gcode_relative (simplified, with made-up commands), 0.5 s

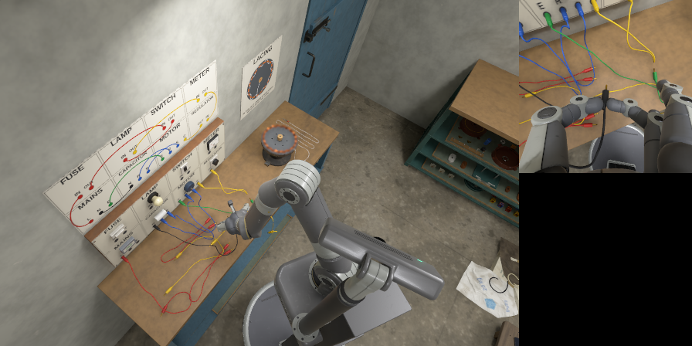R 467 225 980, 53 8 -84, 11 -99 -2, 5, tips 0 -16 159, 30 95 176, 0 12 161, -30 95 176. Base. Camera -119 443 2381, 47 -26 -85, -38 -92 7

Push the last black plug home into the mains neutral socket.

G91 G1 X-44.5 Y91.8 Z15.7 A3.9 B-5.1 C6.8 S0.0
M100 (thumb) 0.0 -6.5 4.8
M100 (index) 0.0 -2.6 2.0
M100 (middle) 0.0 11.8 9.4
M100 (ring) 0.0 -3.1 0.9
